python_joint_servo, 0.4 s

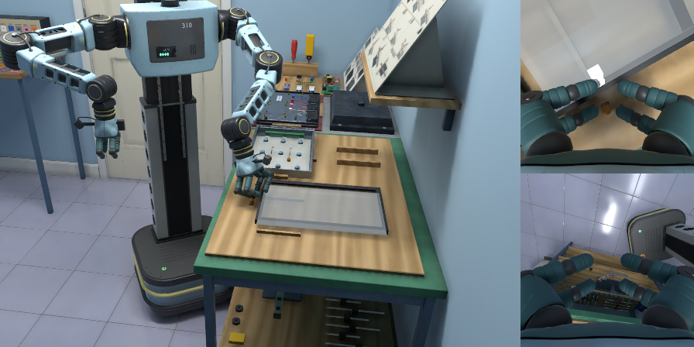R joints 84 76 -101 125 -102 77 65, 373 -291 110, -1 -1 -100, -97 26 0, 28, tips 19 -22 109, 19 22 109, -19 23 109, -19 -23 109. L joints 70 9 -97 55 -126 68 -3, 620 104 22, 35 21 -91, 50 -86 0, 21, tips 19 19 109, 19 -18 109, -19 -19 109, -19 19 109. Torso joints 735. Base. Camera 1775 -388 777, -81 35 -47, 38 92 2
right.servo_j([1.461, 1.329, -1.771, 2.181, -1.778, 1.350, 1.140])
right.gripper.move(0.028)
right.move_thumb(0.019, -0.022, 0.109)
right.move_index(0.019, 0.022, 0.109)
right.move_middle(-0.019, 0.023, 0.109)
right.move_ring(-0.019, -0.023, 0.109)
left.servo_j([1.230, 0.165, -1.690, 0.953, -2.202, 1.182, -0.046])
left.gripper.move(0.021)
left.move_thumb(0.019, 0.019, 0.109)
left.move_index(0.019, -0.018, 0.109)
left.move_middle(-0.019, -0.019, 0.109)
left.move_ring(-0.019, 0.019, 0.109)
torso.move(0.735)
base.move(0.000, 0.000, 0.000)

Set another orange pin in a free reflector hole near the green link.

right.servo_j([1.461, 1.329, -1.771, 2.182, -1.779, 1.349, 1.141])
right.gripper.move(0.029)
left.servo_j([1.227, 0.165, -1.692, 0.951, -2.206, 1.177, -0.041])
left.gripper.move(0.016)
left.move_thumb(0.019, 0.015, 0.110)
left.move_index(0.019, -0.013, 0.109)
left.move_middle(-0.019, -0.014, 0.109)
left.move_ring(-0.019, 0.014, 0.109)
